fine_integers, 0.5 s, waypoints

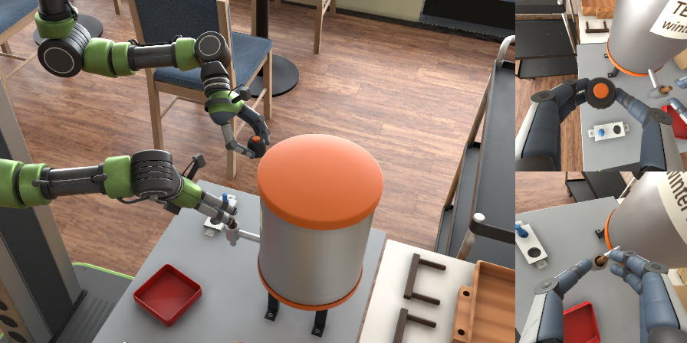R 518 17 185, 62 33 -71, 76 -46 45, 24, tips 0 -21 145, 12 20 146, -12 20 146. L 535 190 235, 69 -18 -70, -25 -97 0, 32, tips 0 25 144, 12 -23 146, -12 -25 146. Camera 830 -702 1068, -22 68 -70, 95 31 0
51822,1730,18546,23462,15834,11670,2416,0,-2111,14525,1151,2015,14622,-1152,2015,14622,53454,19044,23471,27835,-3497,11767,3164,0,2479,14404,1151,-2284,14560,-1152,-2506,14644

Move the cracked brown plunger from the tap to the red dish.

53166,2439,16956,23467,15833,11659,1137,0,-1398,14526,1152,1360,14625,-1152,1360,14625,53460,19056,23478,27831,-3498,11768,1697,0,-638,12954,1151,86,13588,-1152,291,13547
